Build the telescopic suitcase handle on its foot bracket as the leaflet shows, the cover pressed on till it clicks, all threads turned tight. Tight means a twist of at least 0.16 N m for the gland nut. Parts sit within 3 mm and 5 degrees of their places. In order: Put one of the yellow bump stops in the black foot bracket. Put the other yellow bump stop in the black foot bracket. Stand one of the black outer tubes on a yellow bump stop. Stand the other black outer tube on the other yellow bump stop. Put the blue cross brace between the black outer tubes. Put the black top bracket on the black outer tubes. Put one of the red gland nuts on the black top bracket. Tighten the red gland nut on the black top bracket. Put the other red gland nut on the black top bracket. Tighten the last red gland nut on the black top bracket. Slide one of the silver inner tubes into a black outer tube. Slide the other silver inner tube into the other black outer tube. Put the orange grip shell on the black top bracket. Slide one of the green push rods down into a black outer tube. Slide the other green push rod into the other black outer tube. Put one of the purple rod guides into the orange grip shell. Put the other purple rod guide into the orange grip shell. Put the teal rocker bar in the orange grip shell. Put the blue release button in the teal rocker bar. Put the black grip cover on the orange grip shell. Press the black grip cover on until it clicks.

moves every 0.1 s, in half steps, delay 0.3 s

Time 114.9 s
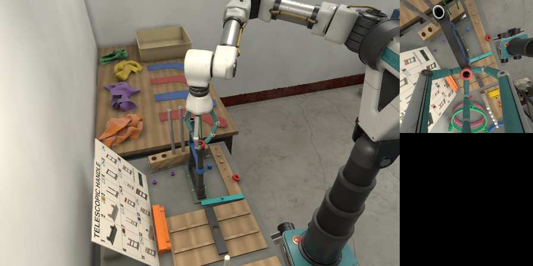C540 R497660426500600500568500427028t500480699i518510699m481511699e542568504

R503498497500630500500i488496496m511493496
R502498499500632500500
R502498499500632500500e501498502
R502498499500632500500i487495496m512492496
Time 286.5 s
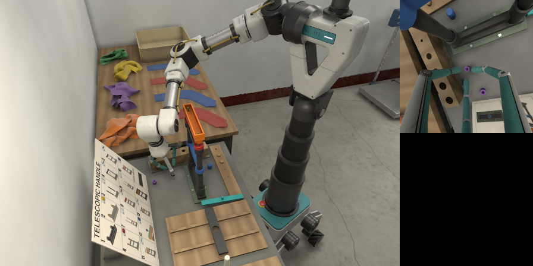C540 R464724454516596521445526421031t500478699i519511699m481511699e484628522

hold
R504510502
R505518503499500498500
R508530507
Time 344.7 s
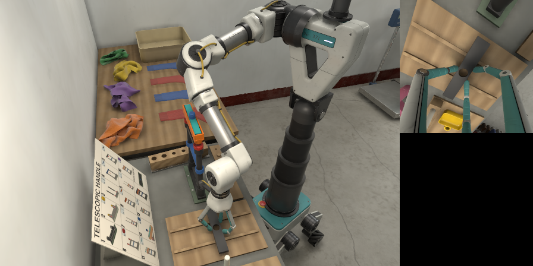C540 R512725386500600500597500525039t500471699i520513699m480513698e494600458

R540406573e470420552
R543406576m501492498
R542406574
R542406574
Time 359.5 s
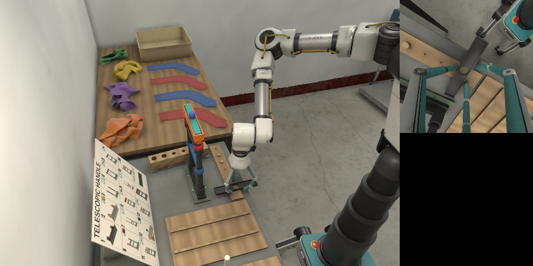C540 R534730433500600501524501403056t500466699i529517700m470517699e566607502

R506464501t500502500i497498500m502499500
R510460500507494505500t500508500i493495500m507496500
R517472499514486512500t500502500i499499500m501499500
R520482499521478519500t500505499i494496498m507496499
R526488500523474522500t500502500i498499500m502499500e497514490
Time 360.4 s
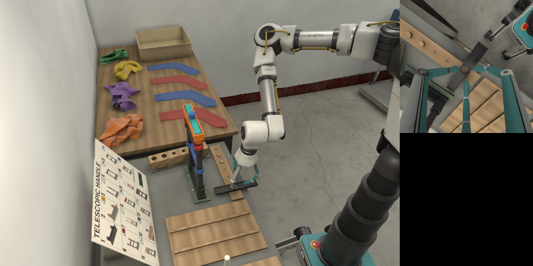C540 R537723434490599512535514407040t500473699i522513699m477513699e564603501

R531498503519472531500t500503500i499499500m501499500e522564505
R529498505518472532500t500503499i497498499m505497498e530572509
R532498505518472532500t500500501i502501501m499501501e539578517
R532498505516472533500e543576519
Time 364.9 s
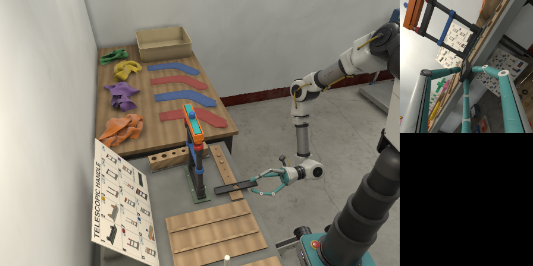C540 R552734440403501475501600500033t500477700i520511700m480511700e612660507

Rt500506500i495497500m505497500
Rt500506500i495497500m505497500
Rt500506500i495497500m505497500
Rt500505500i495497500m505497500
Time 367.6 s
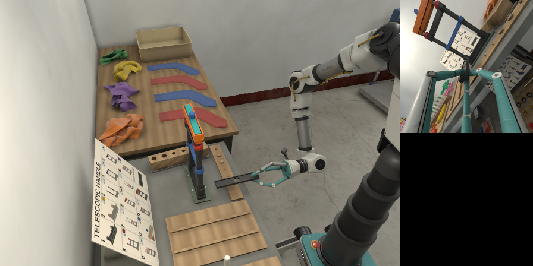C540 R552723440403500475500600500001t500490698i504504697m496504697e610654513

R502498499446500487500
R502498499416500478500e503500503
R502498499398500472500
R502498499385500469500
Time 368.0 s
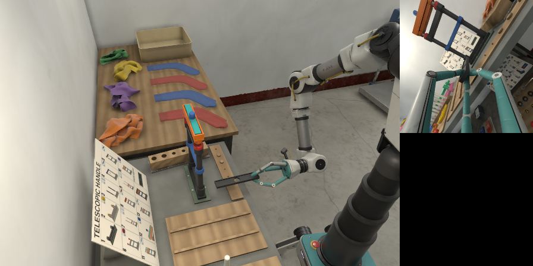C540 R552723440403500475502600495001t500490698i504504697m496504697e610654513

R502498499381500467500e509500505
R503498497378500467500
R502496499377500468500
R503496497377500468500e507500505
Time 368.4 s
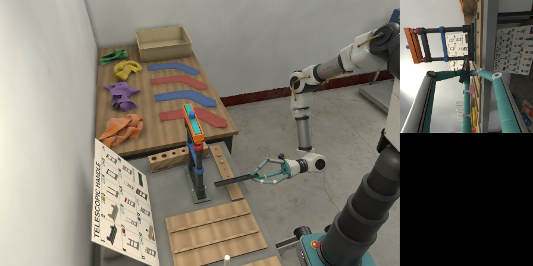C540 R552723440403500475516579440001t500491698i504504697m496504697e611654514

R502498499377500468500
R502498499377500465500
R502498499378500467500e507498505
R503498497380500468500
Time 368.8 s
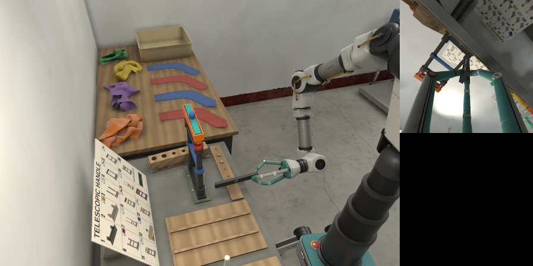C540 R552723440403500475525511404001t500491698i504504697m496504697e613655514

R502498499382500469500
R502498499387498471500e504498505
R502496499395500472500
R502498499412500476500
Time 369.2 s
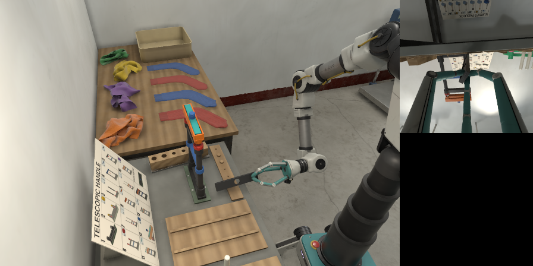C540 R552723440403500475519437425001t500491698i504504697m496504697e614655515

R502500499428500481500
R502506499456500489500
R502512499
R502516499
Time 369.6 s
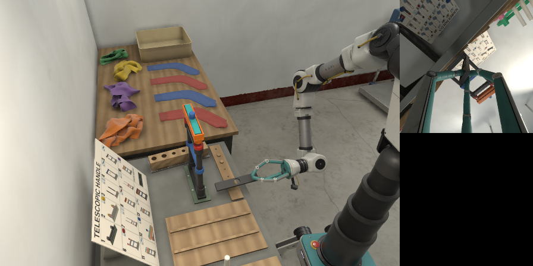C540 R552723440403500475505402481001t500491698i504504697m496504697e615655515

R503518497
R503512497
hold
hold
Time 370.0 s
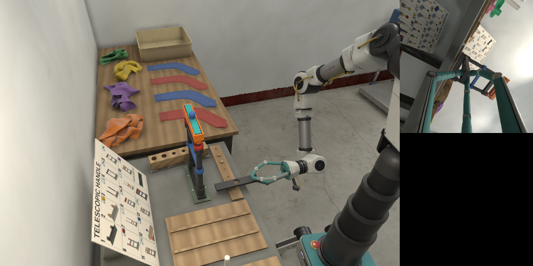C540 R552725440403500475500400500001t500491698i504504697m496504697e616656514

hold
R499508498
R496516498e494508487
R496522498e493512482
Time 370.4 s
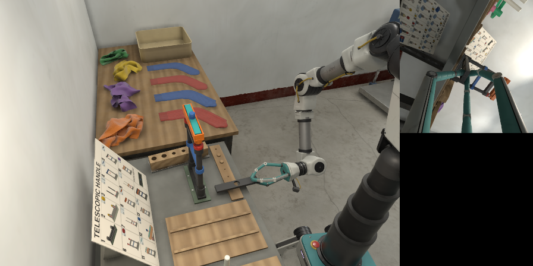C540 R552727440403500475500400500001t500491698i504504697m496504697e616657513

R497518497500500503500
R499514498
R500510500t500519492i480487489m521487489
Rt500507498i493495497m507495497
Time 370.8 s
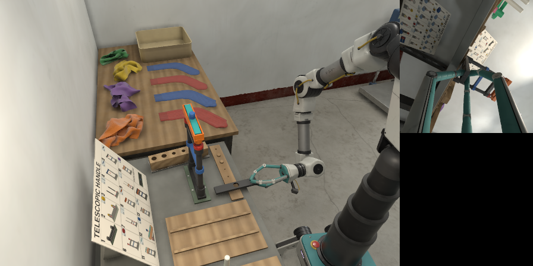C540 R551730440403500475500400500001t500491698i504504697m496504697e616659511

Rt500499500i501500500m499500500
Rt500499500i501500500m499500500
Rt500499500i501500500m499500500
Rt500499500i501501500m498501500
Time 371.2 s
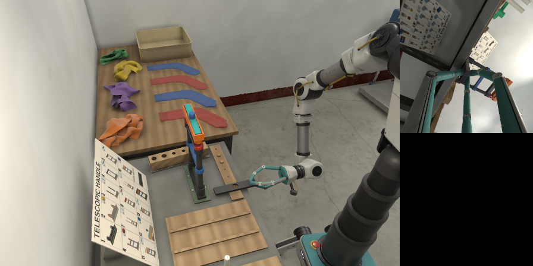C540 R551732440403499475501400500003t500490698i505505698m495505698e616660509

Rt500495500i507503500m493503500
Rt500488500i514506501m486506501
Rt500491500i511505501m489505501
Rt500496501
Ri502500501
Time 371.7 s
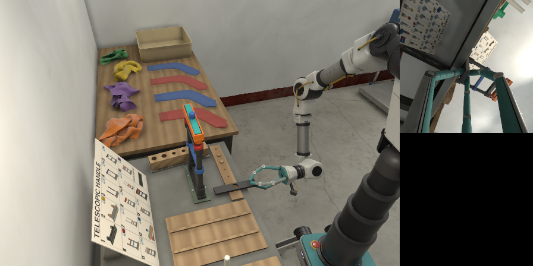C540 R551732440403499475501400500011t500486699i508507698m492507698e616660509

hold
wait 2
R517498502
R532498505
R546498509
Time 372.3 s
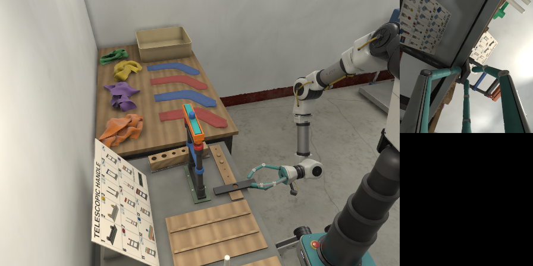C540 R551732440403499475501400500032t500477700i520511700m481512699e616660509

R550498511
R550496511
R544490511
R532468508
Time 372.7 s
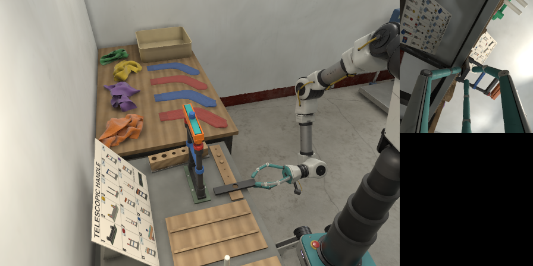C540 R556732441403499475501400500032t500477700i520511700m481512699e618660510

R518452503t500497500i502502500m497501501
R504446499502498499500t500492500i507504500m492504501e488464536
R495450497505494493500t500487500i512507500m488506500
R487460497511486488500t500489500i510506500m490506500
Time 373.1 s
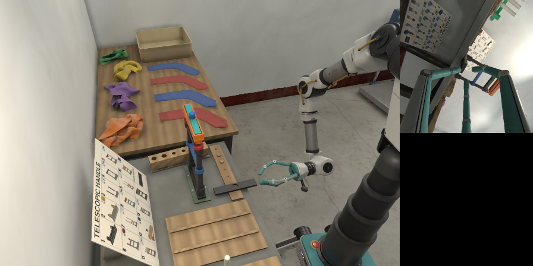C540 R563729443403499475501400500032t500477700i520511700m481512699e621660513

R485468497517480483500
R483472498523476481500m498501500
R482474497526474479500
R479476496526472479500
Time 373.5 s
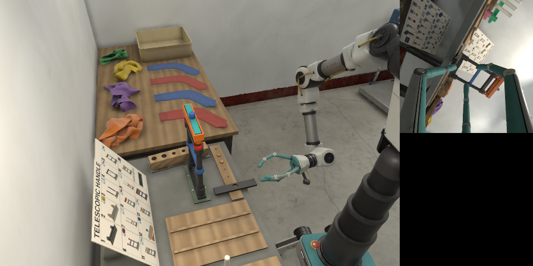C540 R562721442405505470496400496060t500464700i531518700m469518700e618652520

R478476495528472480500
R475476494528472480500
R475476494531474481500
R475476492530474483500
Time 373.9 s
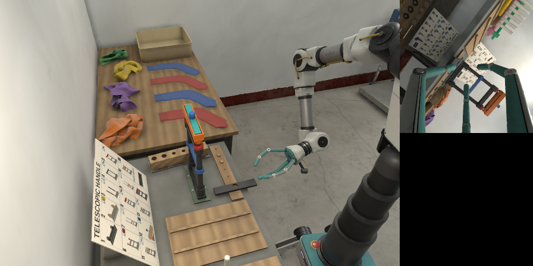C540 R559718441413524458485404478062t500463700i532519700m468519700e615638530

R475478492532472485500
R475478492532472485500
R475480492533474486500
R476480489532474489500e490456510
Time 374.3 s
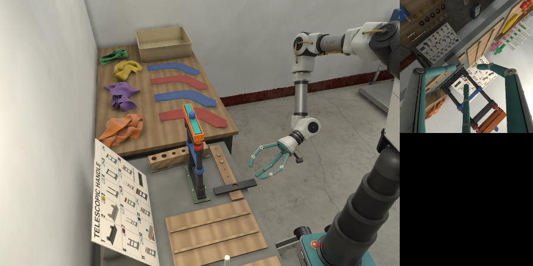C540 R555716440424542450479412458062t500463700i532519700m468519700e615624538

R476484489532474489500
R473486489531472488500
R474488487530472486500
R474488487527472483500e458460490
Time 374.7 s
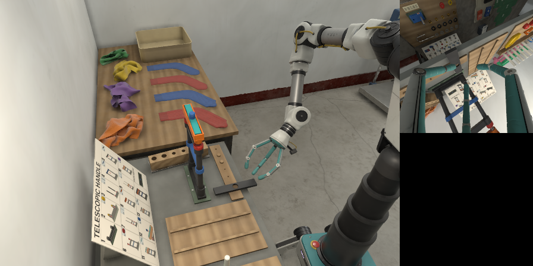C540 R551714439437558449481424437062t500463700i532519700m468519700e614615541

R474490487526474479500e446452484
R476492489525474477500e430440474
R476496489528474477500e411428459
R474498490529474479500e405424448
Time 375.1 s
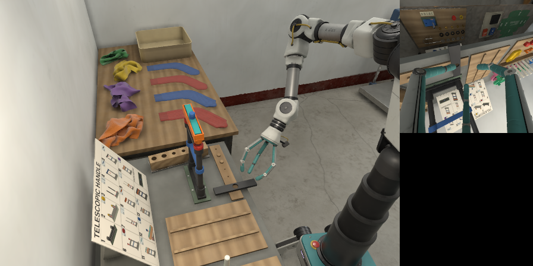C540 R547713437452573451487439422062t500463700i532519700m468519700e608608540

R472500491532474479500e408432440
R477500490532474479500e412438432
R477502488533474481500
R479504486533474484500
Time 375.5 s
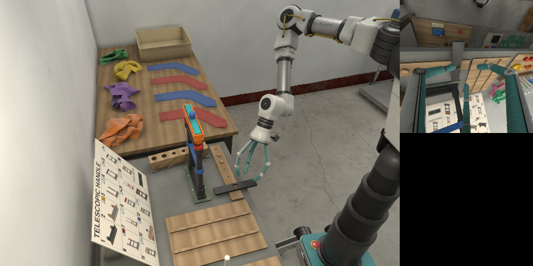C540 R543714436471585457493453412062t500463700i532519700m468519700e593596533

R476502486534474485500e420448407
R477502485533474486500e429458406
R477502485534476488500e436470405
R480504485534476488500e444484409
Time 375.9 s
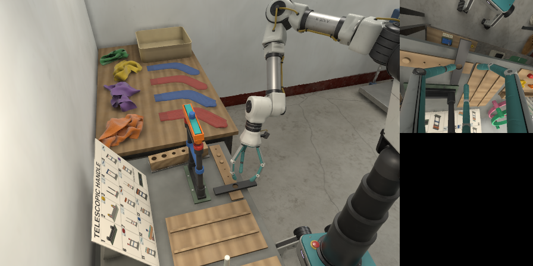C540 R539715435487595471505472404062t500463700i532519700m468519700e577585519

R483506485532476489500e456502423
R488514489525482493500
R492524491516488497500e483542473
R496528495509494498500
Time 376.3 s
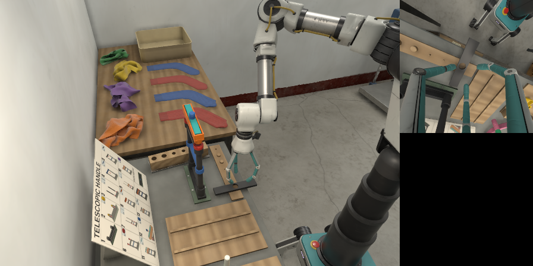C540 R535716434498599490519491402062t500463700i532519700m468519700e564579502

R502526499e503552510
R502516499e506540513
R502510499e508532517
Re506520511
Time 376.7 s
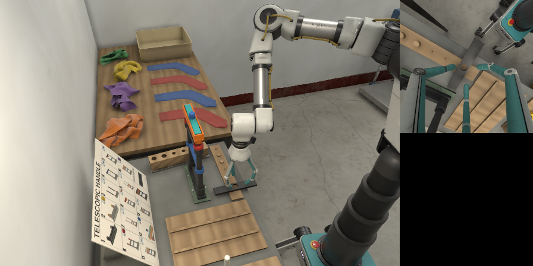C540 R534721433501600500526499403062t500463700i532519700m468519700e560584495

hold
hold
hold
hold
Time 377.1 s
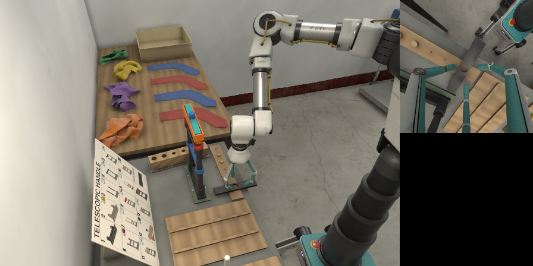C540 R533723433501600500526500403062t500463700i532519700m468519700e561590497

R503516497500500503500e506524511
R505532496501502504500e510546515
R504544499e514562517
R502538499e515560516
R503526500
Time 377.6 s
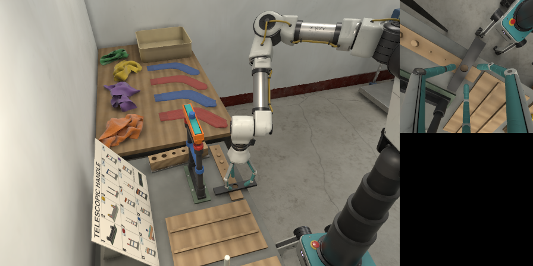C540 R533724433501600500526500403062t500463700i532519700m468519700e561591497

hold
hold
Rt500503500i497498500m503499500
Rt500509500i493495500m507496500
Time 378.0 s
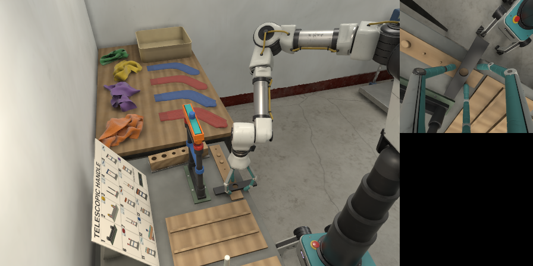C540 R534731433500600500525500403062t500463700i532519700m468519700e563602499

Rt500502499i498498499m503499499
Rt500507498i492495498m508495498
Rt500505500i496498500m503498500
Rt500503501m503498501
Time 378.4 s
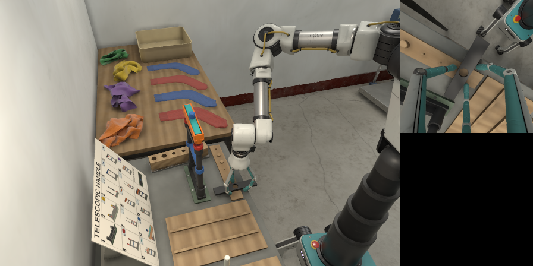C540 R534731433499600500525500403054t500467700i529517700m471517700e563602499

Rt500499500i500499500m500499500
Rt500504498i494496498m506496498
Rt500509498i489493497m511493497
Rt500511498i488493497m512493497
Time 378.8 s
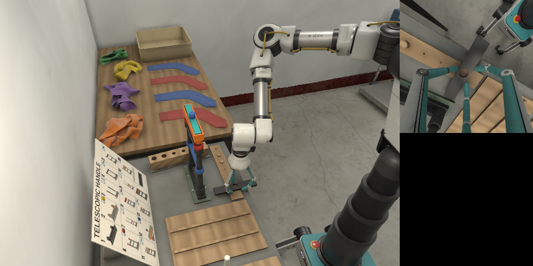C540 R534731433499600500525500403046t500470700i525515700m475515700e563602499

Rt500513497i490492497m509492497
Rt500513497i493491498
Rm506491498
Rt500512498i494490498
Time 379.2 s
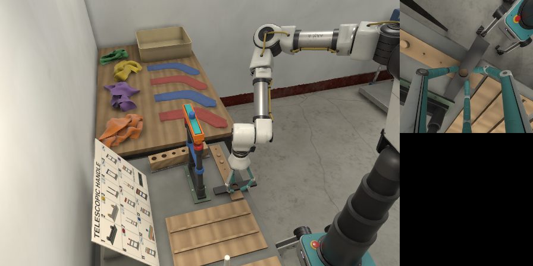C540 R534731433499600500525500403038t500471699i519513698m481514698e563602499

hold
Ri495489498m505490498
R502494499
R502480499500502500500e508504514
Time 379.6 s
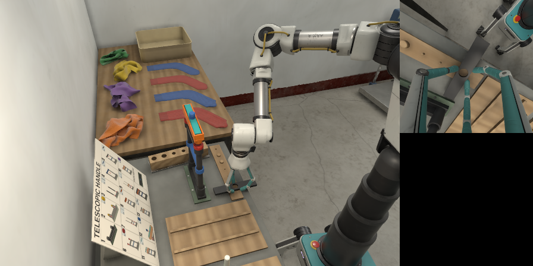C540 R534731433499600500525500403037t500471699i519513699m481513698e563602499

R502458499500506500500t500513497i496490497m504491498e517498530
R502426499500518500500e518486535
R502398499500530500500m503491498e516464536
R502380499500540500500e515448534
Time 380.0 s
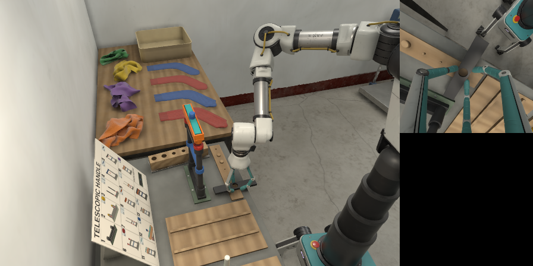C540 R534729433500600500525500403037t500470699i519512699m481512698e564602500

R503374497500544500500i497490498m502490498e515440532
R503372497500546500500e514436527
R502372499500546500500
R503372497500544500500
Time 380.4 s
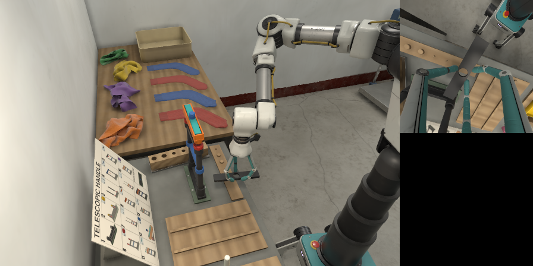C540 R534712433499600500506500400037t500470699i519512698m481512698e567597506

R502372499500544500500i490494497m510494497
R499374498500544497500e517442517
R494376499500546497500e516442513
R487380500502546499500e513442507
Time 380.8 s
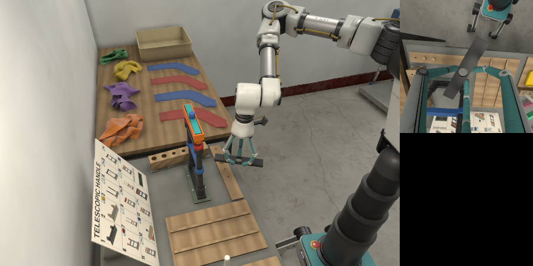C540 R534689433498600500477499403037t500470699i519512698m481512698e570586511

R478388502500544500500t500511497i494491497m506492497e511448501
R465394505500544500500e509452498
R452400508500544500500t500511498i495491498m504492498e505458493
R440408512502546499500i493493498m506493498e500462487
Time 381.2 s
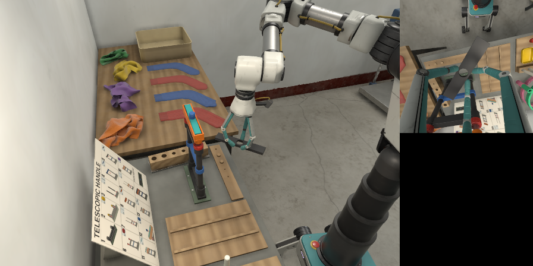C540 R532667434499600500450499413035t500471699i517513698m483513698e572575513

R430414512500546500500e495468481
R419422517500546500500e490472475
R410428519500544500500e485476468
R401432521501544502500i494493498m506494498e480476459
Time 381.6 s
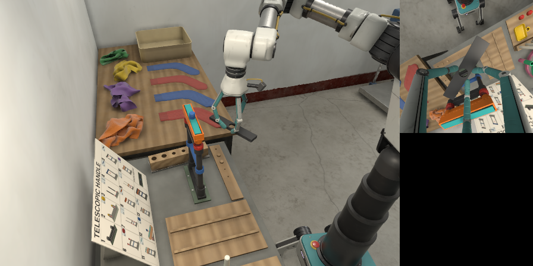C540 R523649436499600500428500431035t500470699i517513698m483513698e573567512

R398434520501544502500t500510498i495494498m505494498
R399440522501546502500i496494498m504494498
R405450520501542502500t500509498
R433484513501530502500m503495499
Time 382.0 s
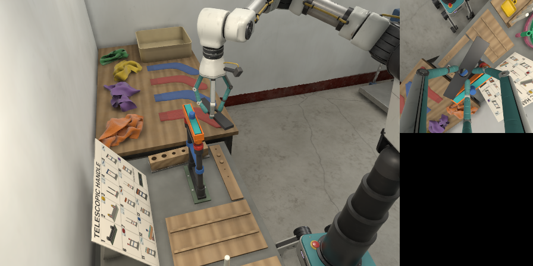C540 R505637440500600500411500454035t500471699i517513698m483513698e571561506

R464518506t500510498i495494498m505494498
R490534503501506502500t500511498i494493498m506493498
R498530501
R504520499
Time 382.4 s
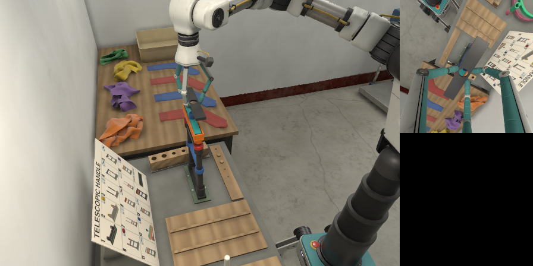C540 R490630443500600500403500475036t500471699i517513698m483513698e566559496

R503512497t500510498i495494498m505494498e501502502
Rt500509498i496494498m504494499
Rm503495499
Ri497495499
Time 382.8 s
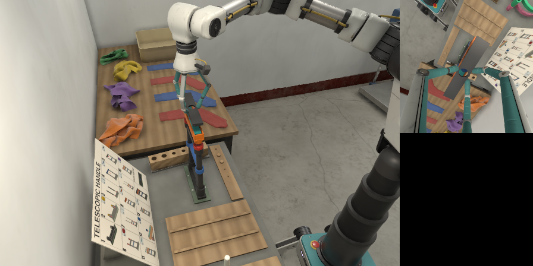C540 R489636443500600501403500477035t500471699i517513698m483513698e565562496

hold
Ri496494498
R503498497
R503502495500498497500
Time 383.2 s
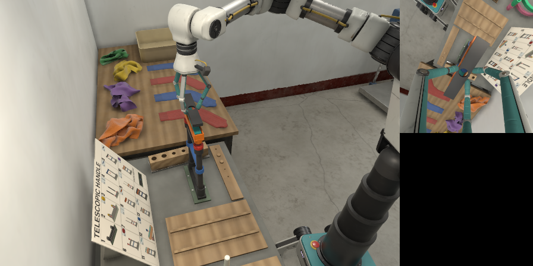C540 R489636443499600501403500477036t500471699i517513698m483513698e565562496

R501508492502496493500
R501512492
R501512494
R503510497m504494498
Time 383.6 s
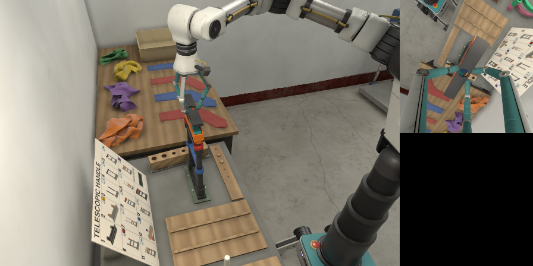C540 R489637443500600501403501476036t500471699i517513698m483513698e565562496

R504510499
R506512498i495494498
R506514498t500510498
R506514498m505494498
